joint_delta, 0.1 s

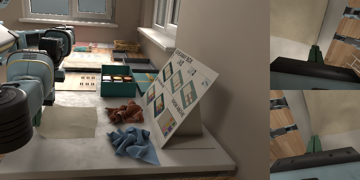R joints 123 35 -83 134 95 -94 9, 347 -108 53, -6 1 -100, 100 0 -5, 2. L joints 130 36 -90 134 97 -88 8, 348 115 53, -5 0 -100, -100 -1 5, 2. Torso joints 265. Base. Camera 552 -815 444, 15 92 -35, 99 -14 7

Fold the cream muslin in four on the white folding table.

R512500515466530486470501 L511499514465529485468501 B500500500
